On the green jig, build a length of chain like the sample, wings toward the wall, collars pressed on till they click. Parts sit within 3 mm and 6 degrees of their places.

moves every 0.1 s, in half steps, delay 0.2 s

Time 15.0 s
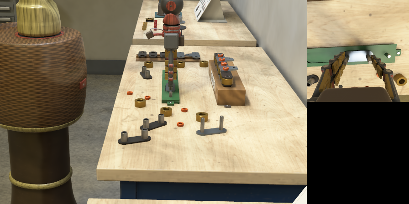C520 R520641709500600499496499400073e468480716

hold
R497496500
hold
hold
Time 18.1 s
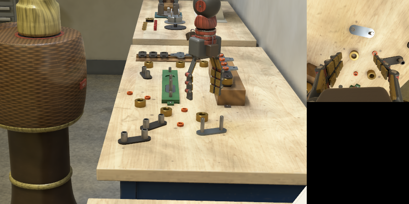C520 R543628629500600501413500451089e472494677

R516536445496520499500
R506526480497510497500
hold
hold
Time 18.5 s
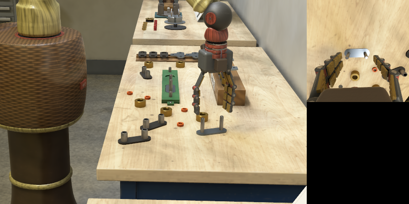C520 R548634612499600501405500469089e475508666

hold
hold
hold
R500498503
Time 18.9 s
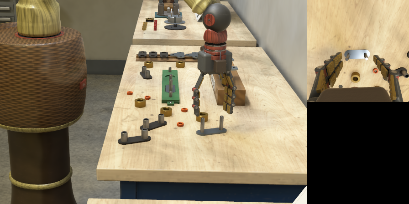C520 R548634612500600500405500470089e475509666

R499496504
R497494506
R497494506
hold
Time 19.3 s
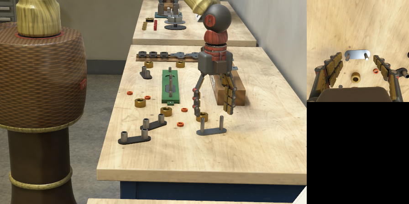C520 R548635612500600500405500469089e476509666

hold
hold
R499508510
R498520516
R498536516
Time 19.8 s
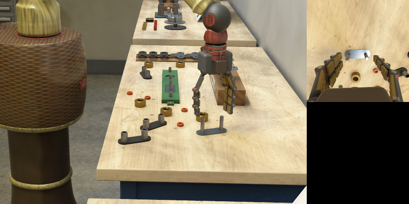C520 R548635612500600500405500469089e476509666

R500540506
R497536503
R497526503500500500475
R499508501
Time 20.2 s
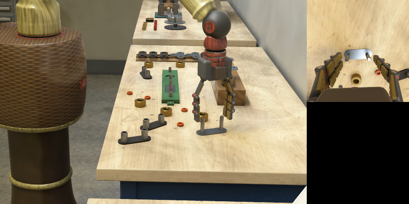C520 R548641614500600500405500469089e477512666

hold
hold
hold
hold
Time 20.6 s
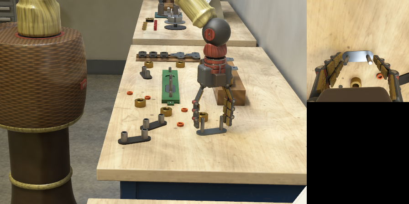C520 R548645614500600501405500469086e478515665

hold
hold
R499494504
R499470504499498499500
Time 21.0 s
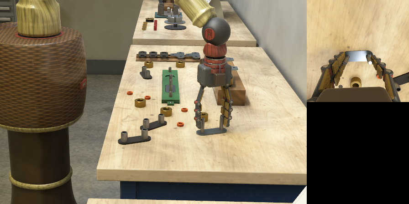C520 R548645614500600501405500469073e478515665

R497438511499494499500
R493404532499484499500
R483394562499476501500
R477410596500472503500
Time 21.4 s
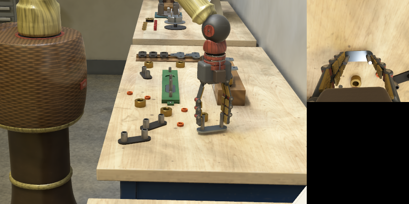C520 R548640614501600500405501468073e477511667

R474438621501470501500
R469470637501468501500
R469486640501466501500
R467494643501464501500
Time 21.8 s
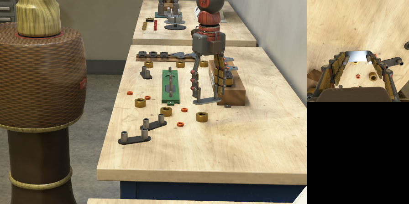C520 R544624631501600499413500451073e471492678

R467496643501462501500
R467496643501462501500
R468496641501462501500
R467498640501462501500
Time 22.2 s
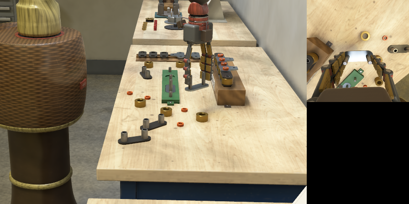C520 R538622659501600499427500431073e467481693

R467496640501462501500
R465496641501464501500
R467496640503464500500
R467498640503464500500
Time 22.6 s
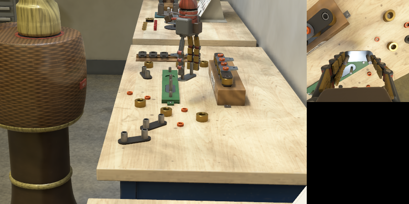C520 R532622687501600499448499415073e463475707

R468498638503464503500
R468504638501466501500
R467518634503468500500
R471544616503470500500
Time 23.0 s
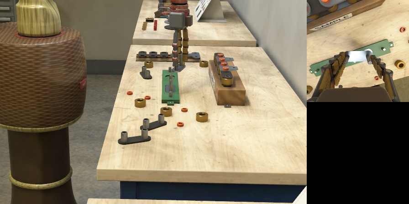C520 R527622715501600499471499404073e460471721

R478566589503474500500
R486574551503480503500
R493560521503488500500
R497532503
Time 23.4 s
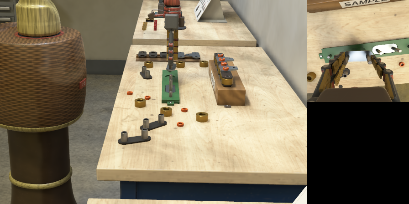C520 R521630739500600499491499400073e462474733

R496510499
hold
hold
hold
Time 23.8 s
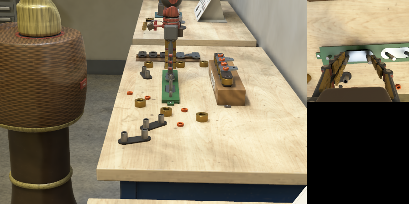C520 R521639742500600500497500400073e467479735

hold
hold
R497496494
hold
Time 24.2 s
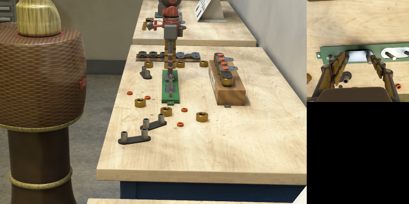C520 R521639742500600500497500400073e467480735

hold
hold
hold
R500498497500498500500
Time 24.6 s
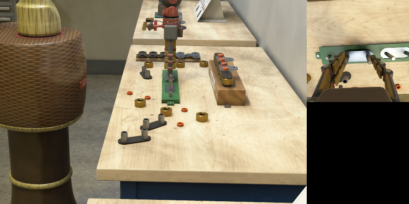C520 R521639741500600500497500400073e467480735

R501502499500496500500
R500506497
R499508499
R499508499
R499504499
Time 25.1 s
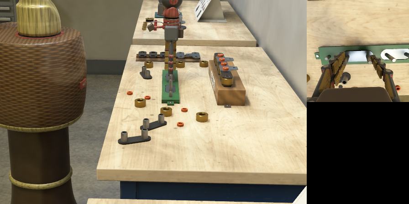C520 R521641741500600500498500400073e468481735

hold
hold
hold
hold
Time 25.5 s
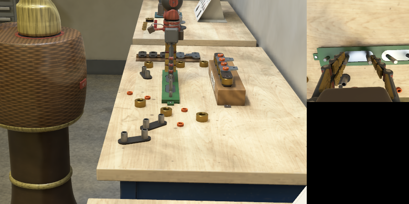C520 R521642741500600500499500400073e469482735

R496498499
hold
hold
R496498499500500500510
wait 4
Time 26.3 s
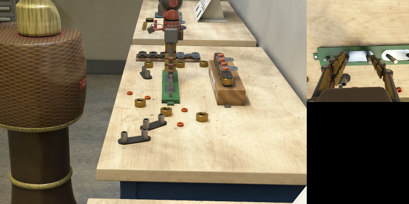C520 R521642741500600501498501400073e469482735

hold
R499482499
R499454499
R484436510500496500514
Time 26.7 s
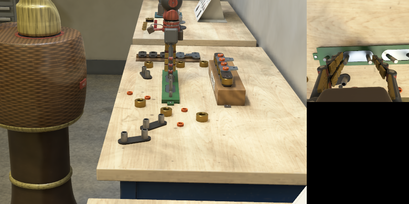C520 R521642741500600500498500400083e469482735

R457436531500490500500
R429456550500484500500
R416478563500480500500
R412504567499476501500
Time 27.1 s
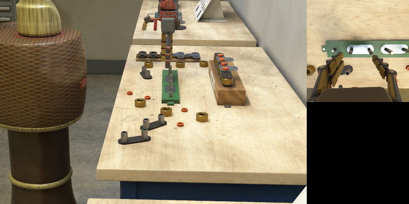C520 R516632745500600500503500400083e461475735

R416524566499476501500
R433538552501480501500
R457546531501486501500
R480540511503492500500
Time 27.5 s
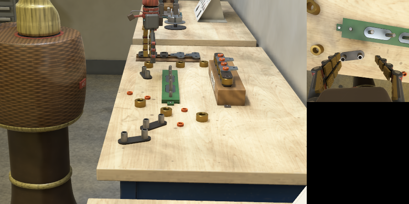C520 R500633759501600499519499402097e453471743

hold
hold
hold
hold
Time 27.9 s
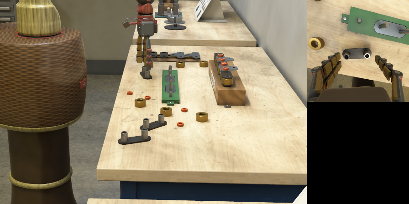C520 R496640761500600500524500403097e456475747

hold
hold
R500498500
hold
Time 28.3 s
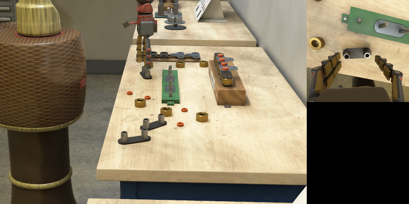C520 R496640761500600500523500403097e455475747

hold
hold
R500514500
R500532503
R500540503
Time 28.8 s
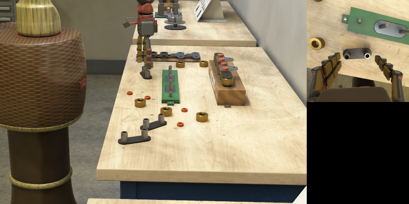C520 R496640762500600500523500403097e456475747

R500530500
R499514499
hold
hold
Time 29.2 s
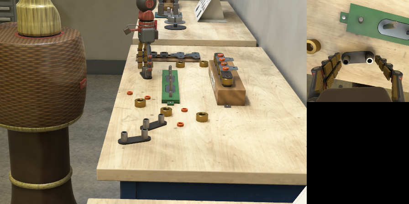C520 R497648762500600500523500403097e460480749

R496498499500498500475
hold
hold
R499496499
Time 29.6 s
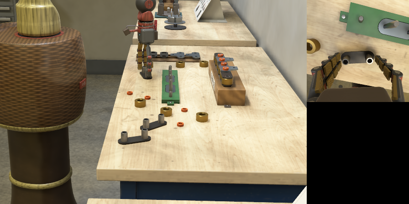C520 R497648762500600500524500403097e461481749

hold
hold
hold
hold
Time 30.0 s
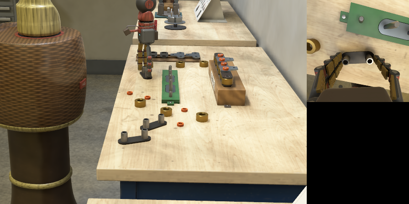C520 R497648762500600500524500403086e461481749

hold
hold
R499494499500502500500
R499472499
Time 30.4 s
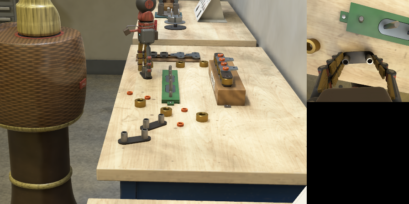C520 R497648762500600500524500403081e461481749

R501444499500506500500
R511416497500512500500
R523404494500518500500
R550416488500522500500
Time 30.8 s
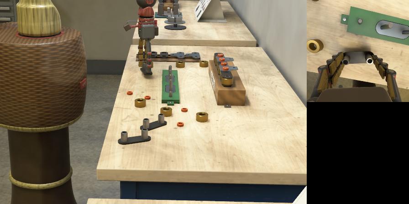C520 R497641762500600500521500402081e458477748

R576438484500524500500
R596470481501524501500
R596494481500520500500
R569514485500514500500
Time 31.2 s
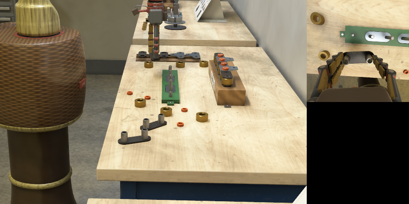C520 R508627760500600500506500400081e453470743

R538522490500508497500
R510514496500504497500
hold
hold
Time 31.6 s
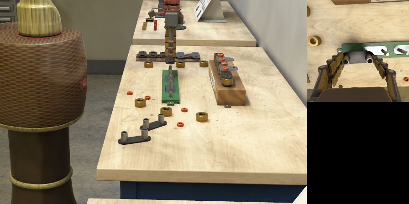C520 R522631757499600500497500400081e462475742

hold
hold
R500498497
R500500497500498500500
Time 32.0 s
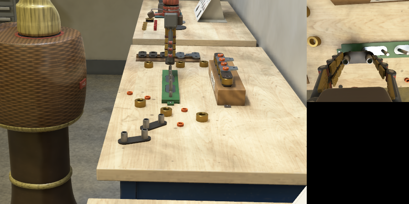C520 R521631757500600500497500400081e462476742

R499502496500496500500
R497504497
R497506497
R497508500
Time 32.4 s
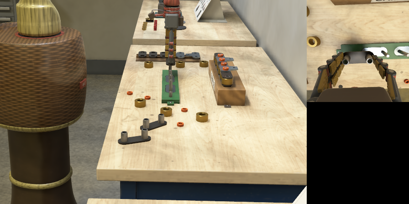C520 R522632757500600500499500400081e463476742

R497508500
R499508499
R497508497
R497508497
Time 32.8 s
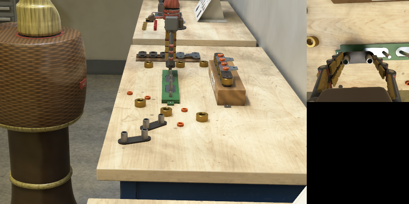C520 R522634757500600500499500400081e464478743

R496508499
R499508499
R499508499
R499508499
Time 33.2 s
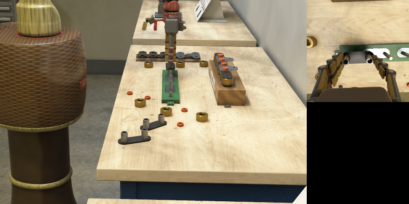C520 R522637757500600500499500400081e465479743

R496506499
R496506499
R499506499
R499508499
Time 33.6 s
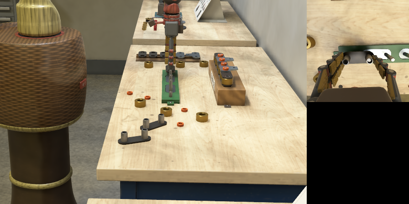C520 R522639757500600500499500400081e467481743

R499508499
R497508497
R497508497
R497508497
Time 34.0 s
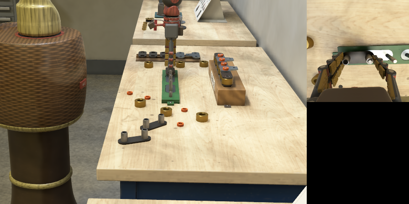C520 R522642757499600500499500400081e468482744

R499506499499500499500
R499502499
hold
hold
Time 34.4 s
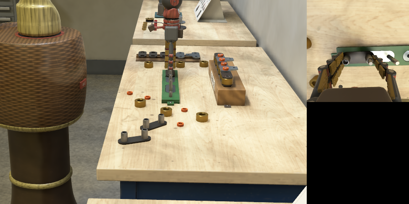C520 R522644757500600500499500400081e469484744

hold
R497496497500500500510
hold
hold
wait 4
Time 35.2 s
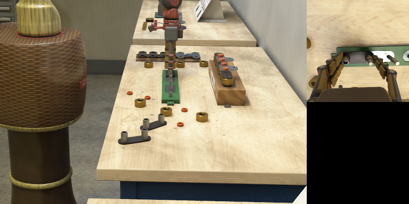C520 R522644757500600500499500400086e469484744

R497480500
R497452500500500500506
R496424482501504499500
R490414450500510500500
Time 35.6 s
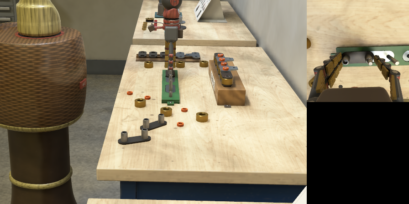C520 R522643757500600500499500400091e469484744

R486430412500514500500
R482458383500518500500
R480484363500522503500
R480496357500524503500
